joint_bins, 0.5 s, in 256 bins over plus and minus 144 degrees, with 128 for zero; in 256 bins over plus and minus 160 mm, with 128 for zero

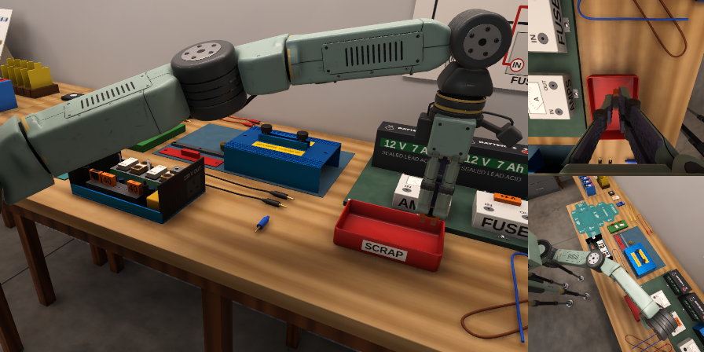R joints 32 108 93 44 76 101 12, 610 -548 898, 0 0 -100, -100 -1 0, 8. Torso joints 542. Base. Camera 9 -541 1209, 80 39 -45, 45 -89 3

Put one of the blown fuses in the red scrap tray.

126 125 129 131 129 125 125 0 128 128 128 128
